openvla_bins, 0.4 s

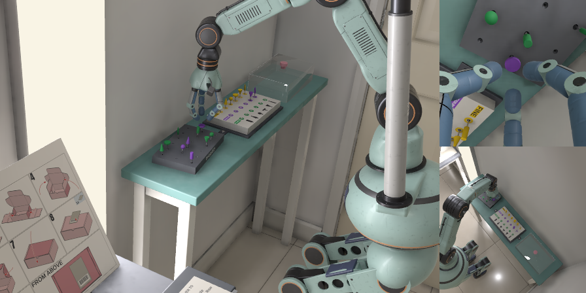R -50 -95 1785, -9 87 49, -93 -25 26, 25, tips 0 -21 147, 18 10 147, -17 10 147. Base. Camera 872, 9 -87 -49

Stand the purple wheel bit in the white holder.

126 146 139 128 128 128 44 128 128 128 128 128 128 128 128 128 128 128 128
